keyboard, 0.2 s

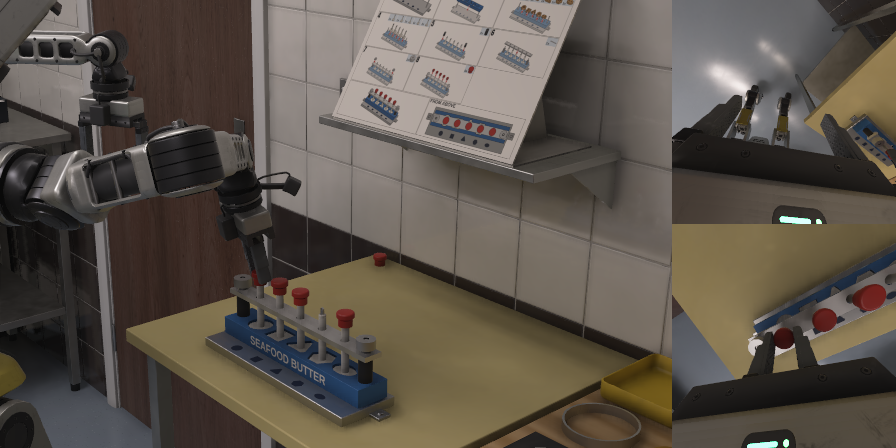R -122 619 1577, 19 98 10, 42 1 -91, 26. L -407 509 1856, 0 100 0, 91 0 -42, 110. Base. Camera 757, 0 32 95, 100 0 0

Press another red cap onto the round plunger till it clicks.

R> r11 z15
